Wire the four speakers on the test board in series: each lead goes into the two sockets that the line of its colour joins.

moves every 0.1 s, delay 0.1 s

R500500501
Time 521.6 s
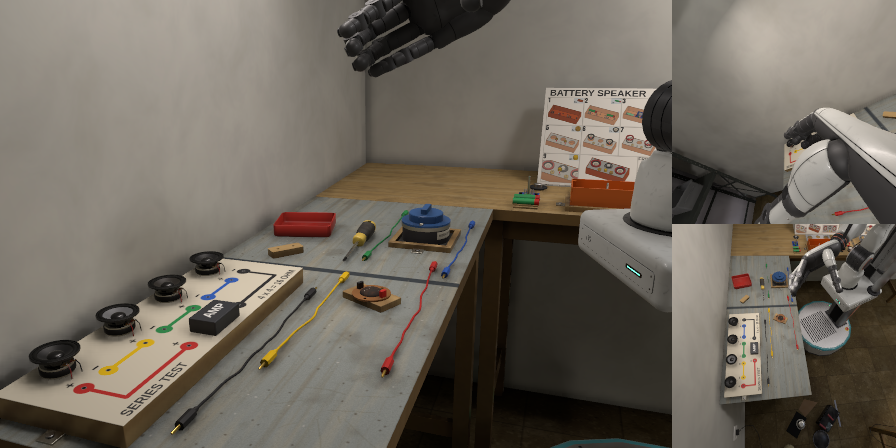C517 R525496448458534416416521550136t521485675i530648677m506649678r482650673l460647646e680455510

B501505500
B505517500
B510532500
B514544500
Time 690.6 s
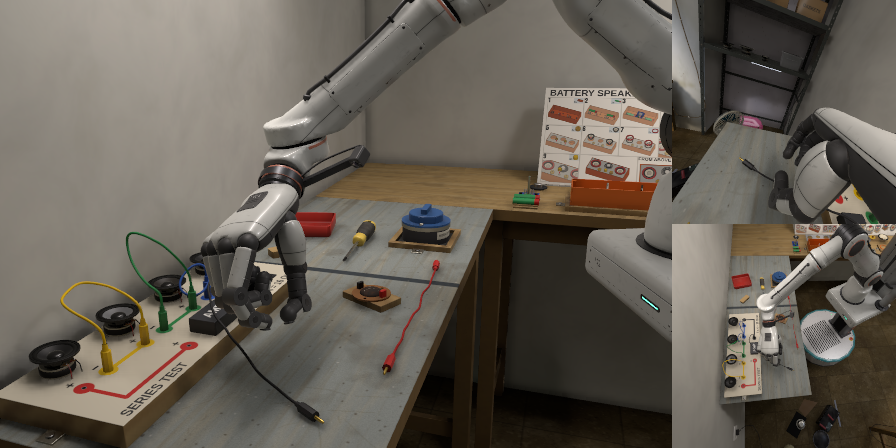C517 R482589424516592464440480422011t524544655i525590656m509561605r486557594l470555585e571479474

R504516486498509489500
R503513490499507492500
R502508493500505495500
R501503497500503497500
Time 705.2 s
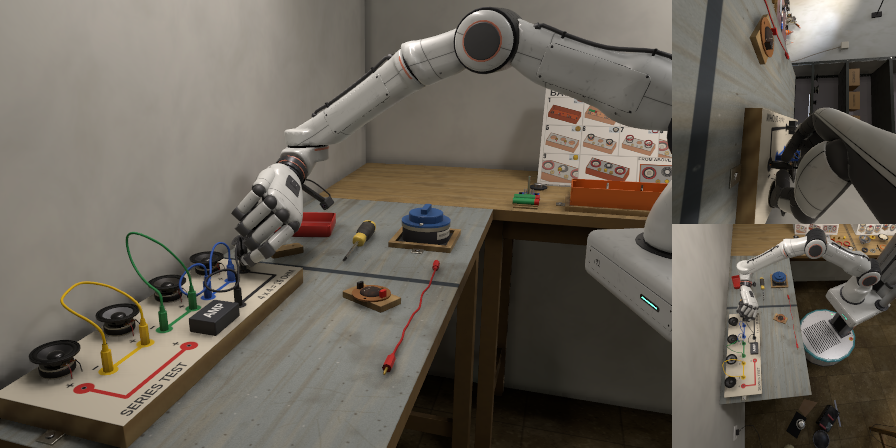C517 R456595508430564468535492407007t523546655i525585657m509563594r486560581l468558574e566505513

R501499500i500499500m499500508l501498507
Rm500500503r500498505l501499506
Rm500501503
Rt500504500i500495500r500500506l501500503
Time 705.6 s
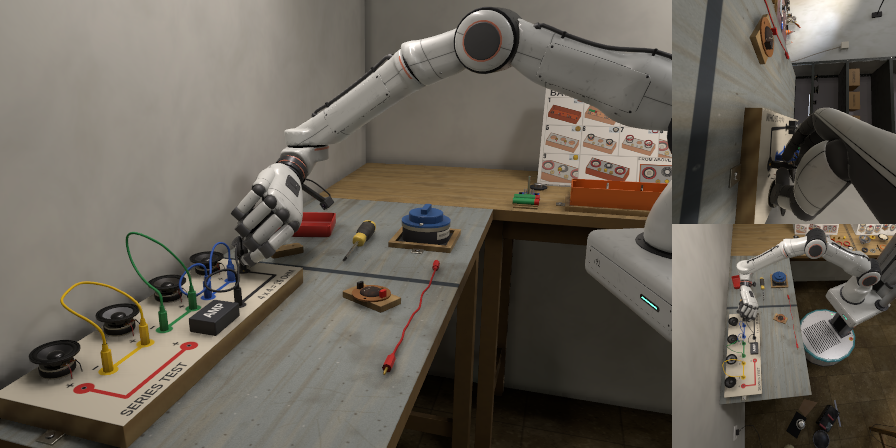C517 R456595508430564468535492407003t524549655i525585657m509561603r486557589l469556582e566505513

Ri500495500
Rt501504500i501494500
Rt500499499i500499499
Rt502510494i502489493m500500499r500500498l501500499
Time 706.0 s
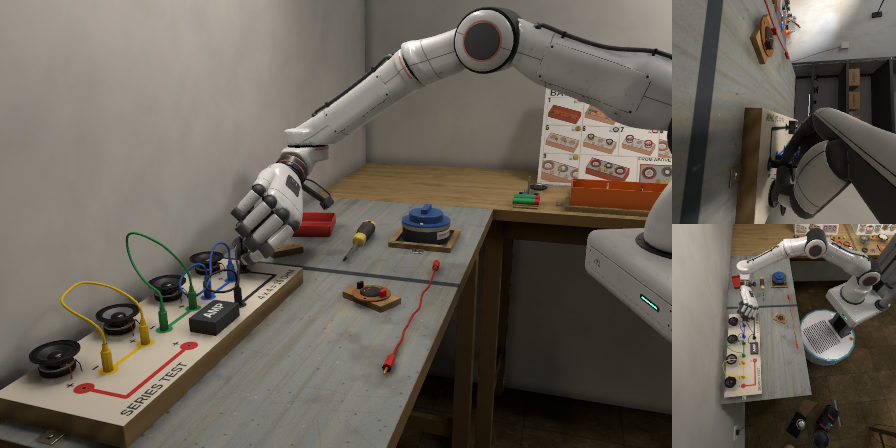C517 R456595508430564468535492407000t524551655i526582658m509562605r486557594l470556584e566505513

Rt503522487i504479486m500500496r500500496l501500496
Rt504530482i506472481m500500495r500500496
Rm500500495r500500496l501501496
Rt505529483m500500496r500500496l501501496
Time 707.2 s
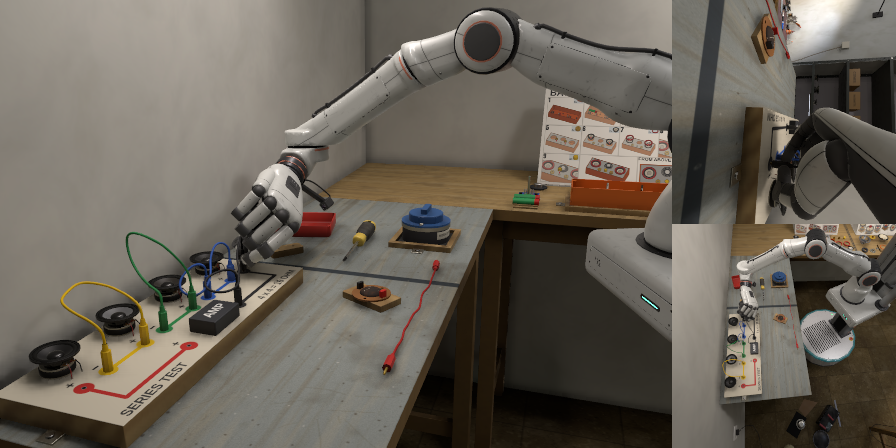C517 R456596508429564469535492407000t523553654i526579655m509562591r486559581l469559573e566505513

R502510497
R501509498m500501499r500502499
R502510498
R502511498
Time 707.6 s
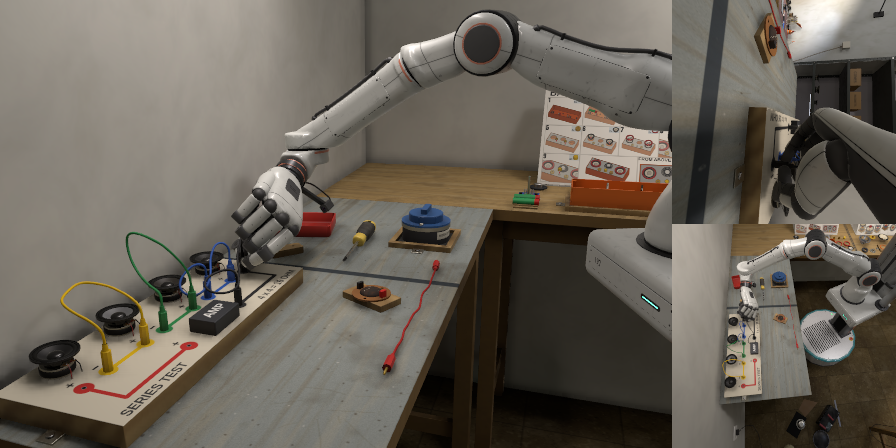C517 R456597508429564469535493407000t522553653i526579655m509563589r486561580l469559572e566506513

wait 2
R501506498
R501503499
R501501499
R501499500
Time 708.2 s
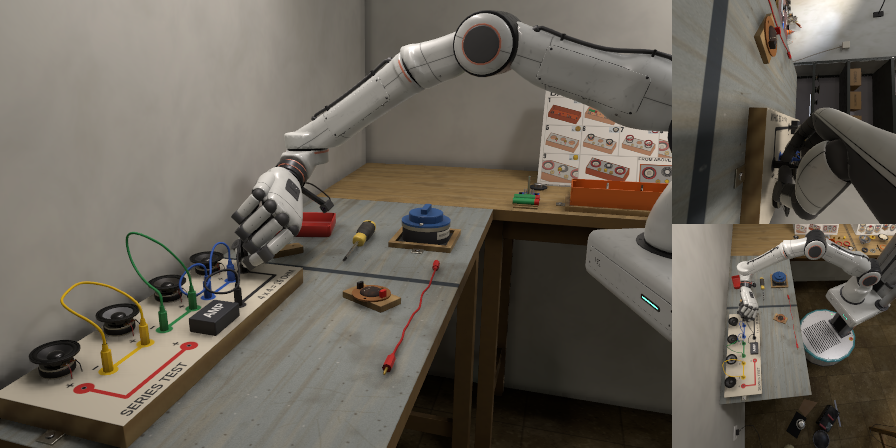C517 R456597508430564469535492407000t522553653i526579655m509564589r486561580l469559572e566506514

R501498500
R501498500
hold
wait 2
R501498500
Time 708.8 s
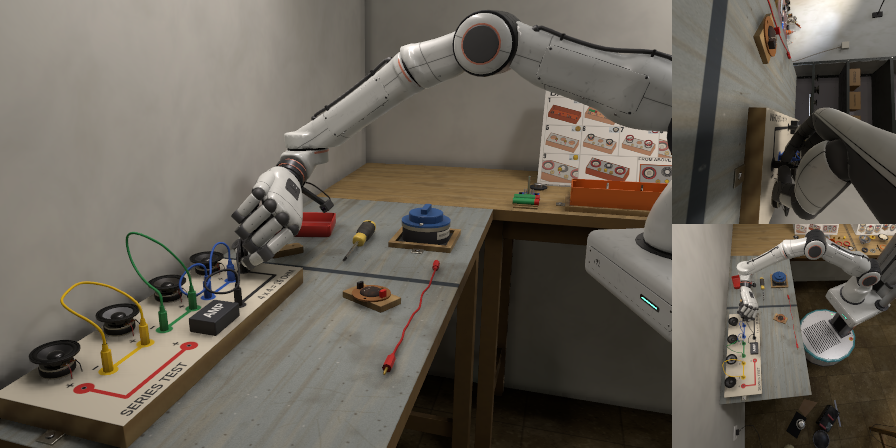C517 R456597508430564468535492407000t523553654i526579655m509564589r486561580l469559572e566506514

R501497500
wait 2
R501498500t503515492i503486492
R501499500t499500500i500499500
Rt500499500i500501500
R502499500t500498500i499501500
R505494502t500498499i499501499
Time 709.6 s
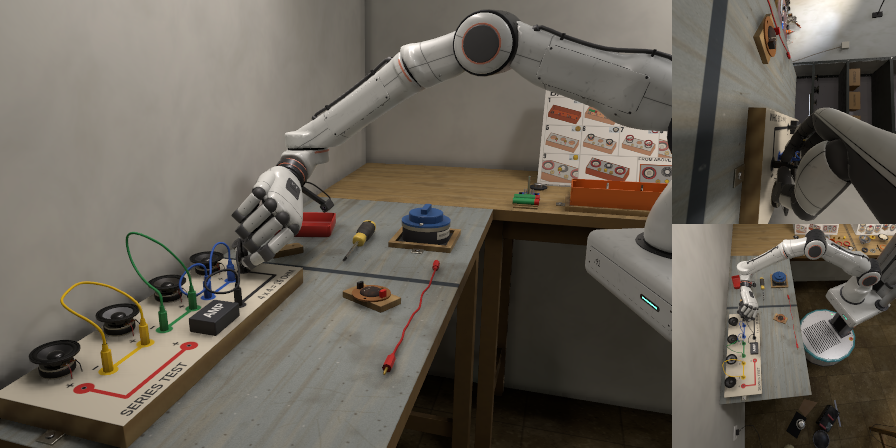C517 R456597508430564468535492407000t523551654i526581656m509564589r486561580l469559572e566506514

R509487503500501499500t500498499i499502499
R512480504498504498500t501493500i499508500m500499506r500497504l501498504
R512477503496508496500m500499508r500496505l500498504
R511474502494512494500m500501510r500497510l501497508
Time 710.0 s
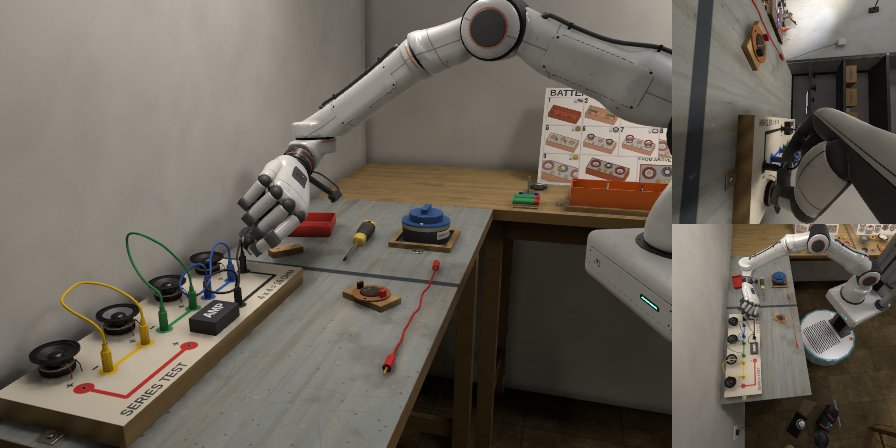C517 R460591510430565471530489405007t523547654i525586656m509563592r486559582l469558574e569500514

R511472501493514493500m500500509l500499505
R512474498492514493500m500499508r500499505
R512479494491514492500r500500503l501500502
R513485490490513491500r500500503l501500502
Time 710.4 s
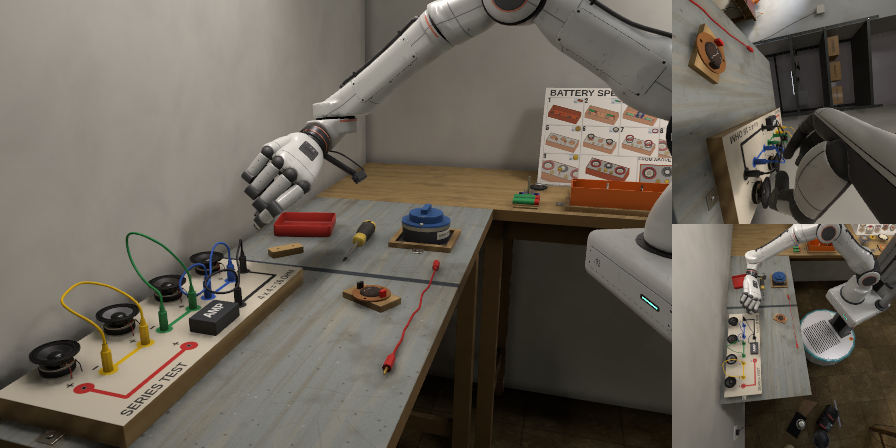C517 R465580511431569478507477403011t524543654i525590656m509562603r486557590l469556580e576487511

R514489486490512491500m500500502r500500503l501500502
R516494483491512491500l500500503
R517496480490511490500
R517499478490511490500
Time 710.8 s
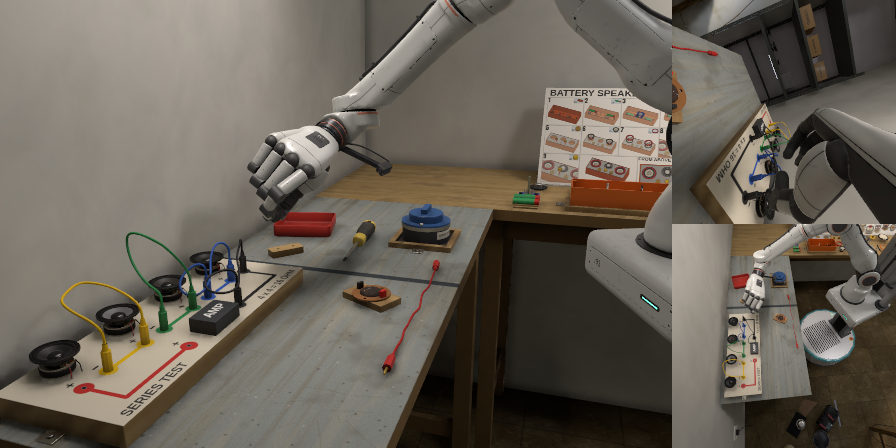C517 R471577505438576481484464408011t524543654i525590656m509562605r486557593l469556583e582477507

R517501477490511489500l501499501
R518502476490511489500
R518502476490510489500
R518502475490510489500
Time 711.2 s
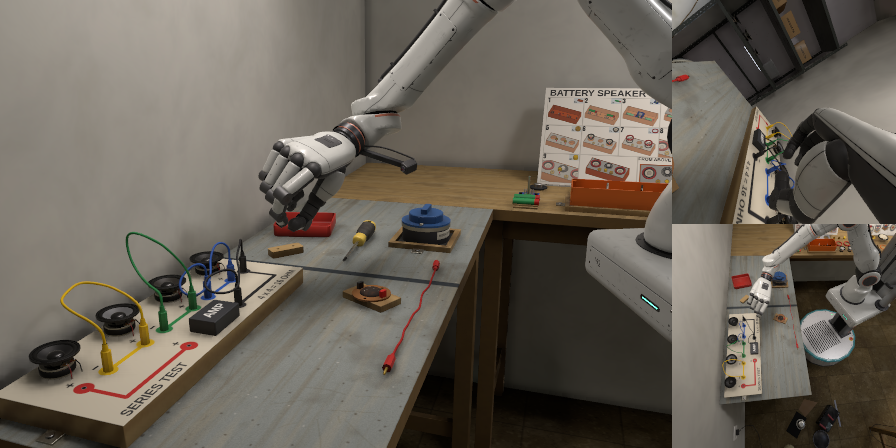C517 R479578495448583478462455419011t524543654i525590656m509562605r486557594l470555585e587470501

R518502476490511489500
R519502475491511489500
R520503475491510489500
R520503475491510489500
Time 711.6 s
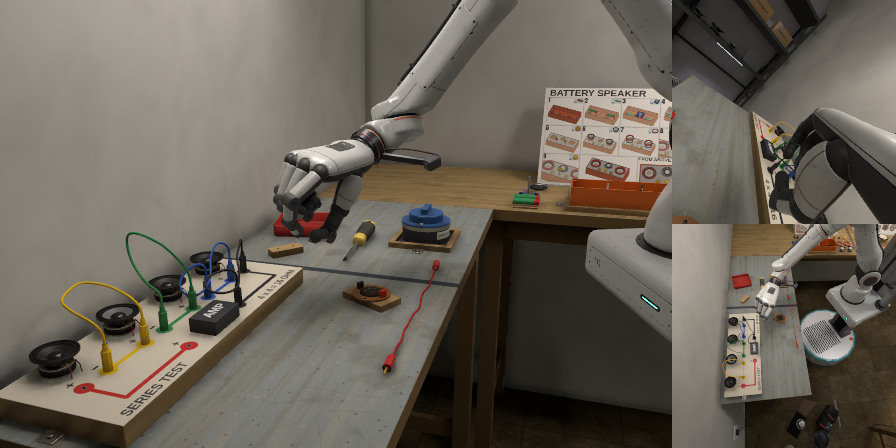C517 R488580484459587474442453434011t524543654i525590656m509562605r486557594l470555585e592464496

R520503474490511488500
R520504474491511488500
R520505474492511488500
R520506474491511488500
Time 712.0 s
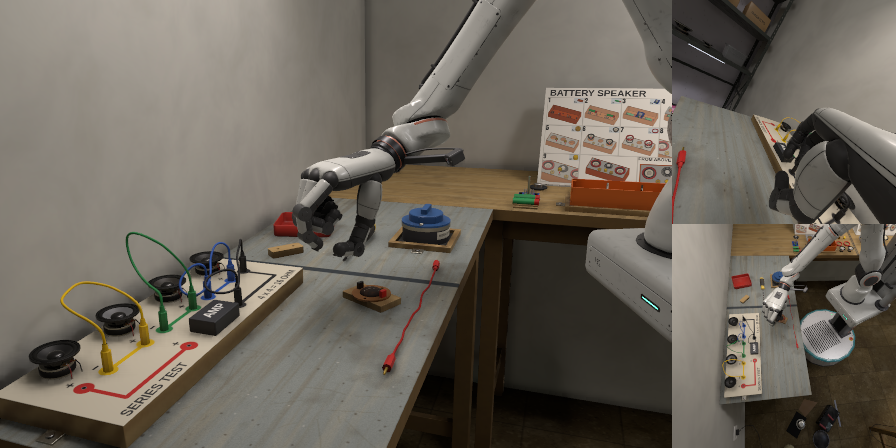C517 R497582472470590467423457452011t524543654i525590656m509562605r486557594l470555585e598460490

R520508474491510488500
R520510475492510487500
R519511476493510487500
R518514477493510487500
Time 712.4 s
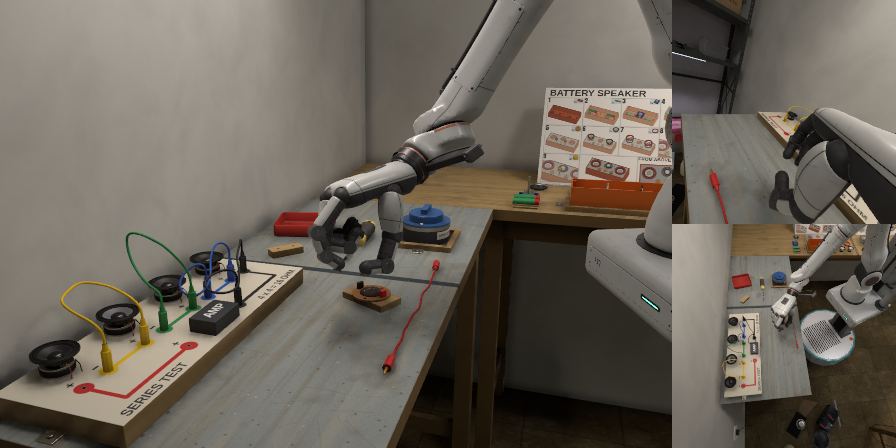C517 R506586461482590460409469471011t524543654i525590656m509562605r486557594l470555585e602456484

R517517479493510487500
R515518480493510488500
R514518482495508489500
R511514487496506491500
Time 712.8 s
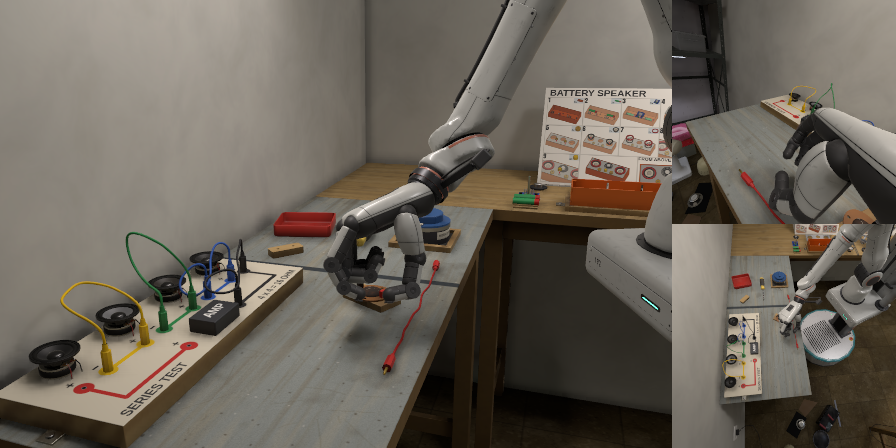C517 R514594451492587452402485488011t524543654i525590656m509562605r486557594l470555585e602456480

R508510491497505493500
R504505496
hold
R501499500
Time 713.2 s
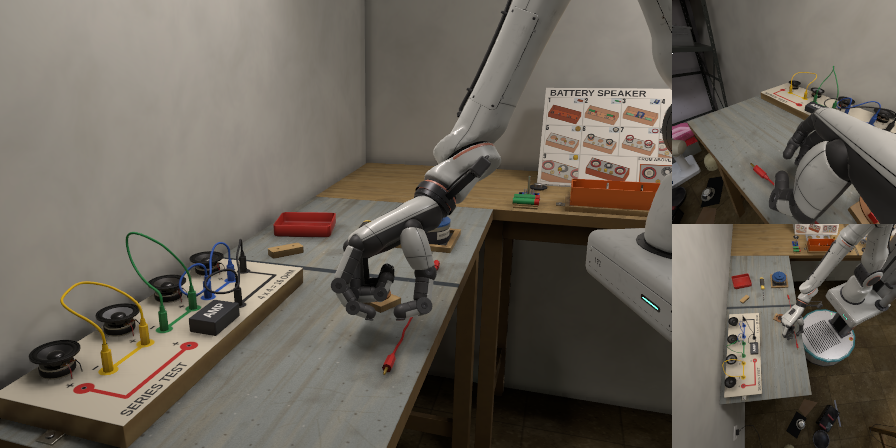C517 R517598448497586450400493494011t524543654i525590656m509562605r486557594l470555585e600457479

hold
R501500499
R500504494
R501508488
R501512482
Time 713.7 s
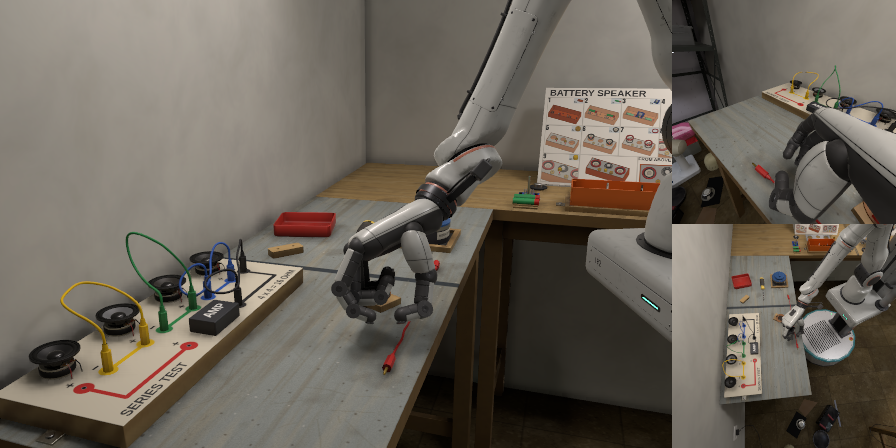C517 R517599446497586450400493494011t524543654i525590656m509562605r486557594l470555585e599457478

R501514481
R501514485500499500500
R501513491
R501512497
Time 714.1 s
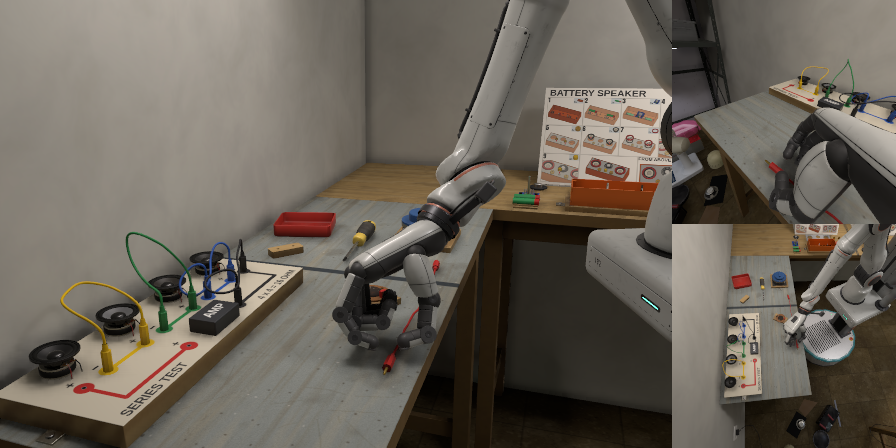C517 R517605438498587450400493493011t524543654i525590656m509562605r486557594l470555585e594460475

R501511500
R501506501
hold
R501500500t500500501
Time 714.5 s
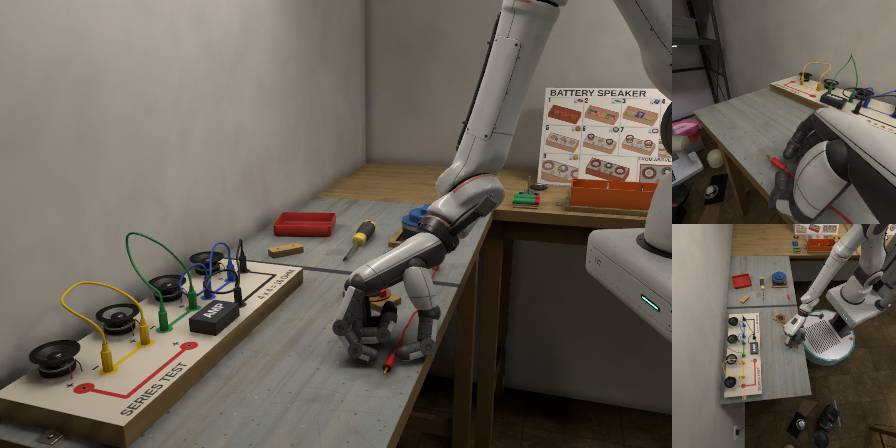C517 R517609438498586450400493493011t524544654i525590656m509562605r486557594l470555585e589463475

hold
Rt500502501i500498500
Rt500504501i500496501
hold
Rt499503500i500495500
Rt499503500i501494499
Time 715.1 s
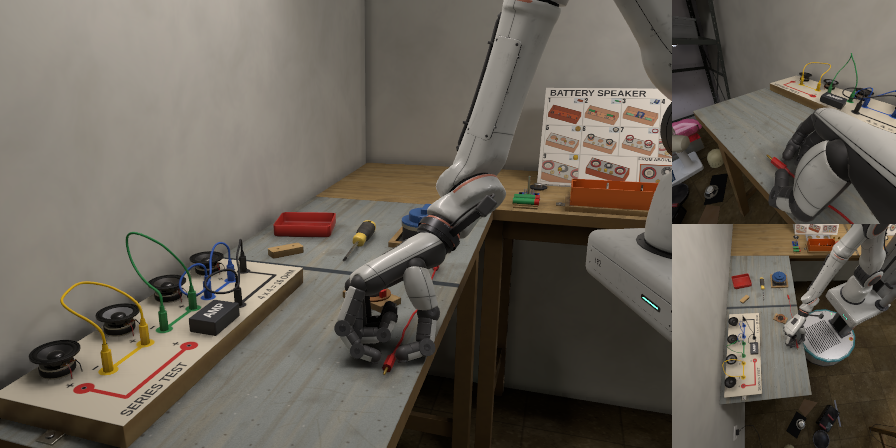C517 R517609438498586450400493493006t525547654i525587657m509562605r486557594l470555585e589463475

hold
Rt499503500i500495500
Rt499503500i500496500
Rt499499500i500499500
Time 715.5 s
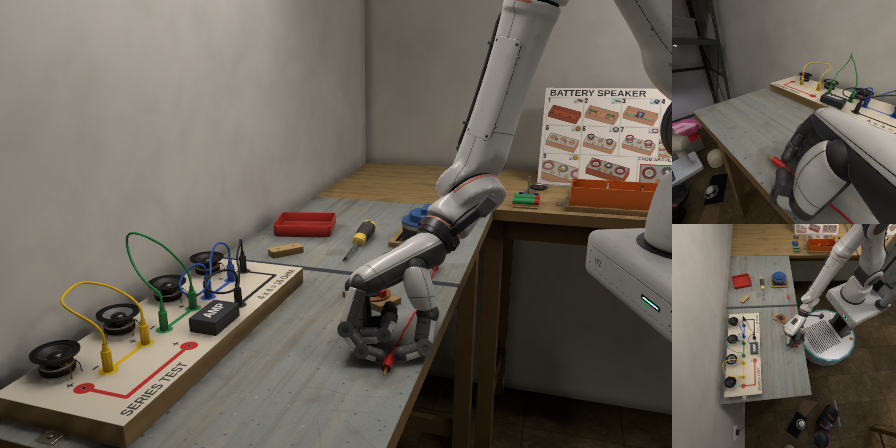C517 R517609438498586450400493493001t525549654i526581656m509562605r486557594l470555585e589463475

Rt500500499i501499499m500500499l500500499
Rt500502499i501497498m500500495r500500496l500500496
R501496500l501500496
R501492500m500500495r500500496l501501496
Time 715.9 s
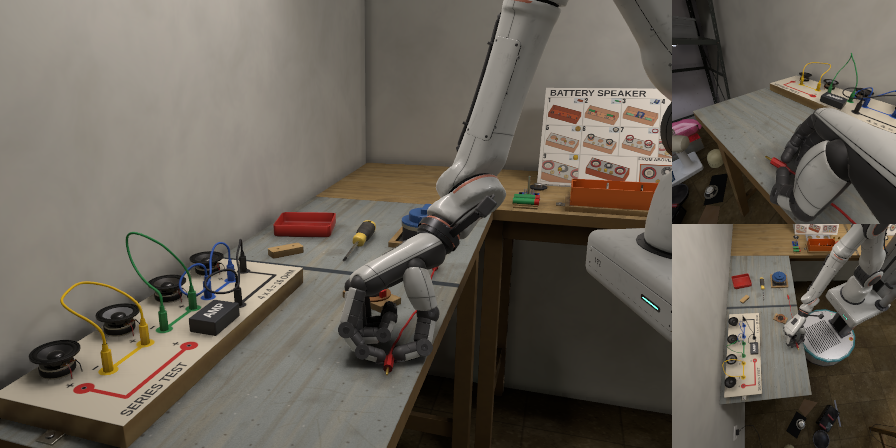C517 R517609438498586450400493493000t525550654i526580656m509562604r486557593l470555584e589463475

R500490500i500499500m500500495r500500496l501501496
R500490500r500501497l500501497
R501490500r500501497l500501498
R501490500i500498500r500502499
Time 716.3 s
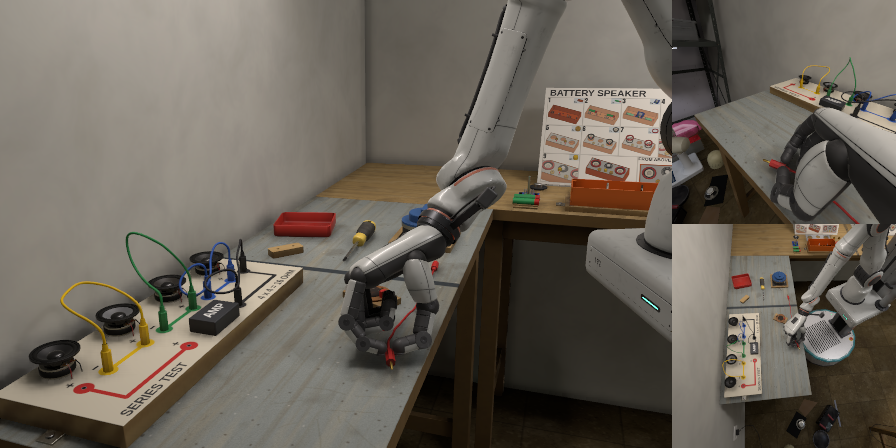C517 R517606438497586450400493493000t525551654i526579656m509562597r486557587l470556578e592461475

hold
Rt500502500
R500499501i500498499
hold
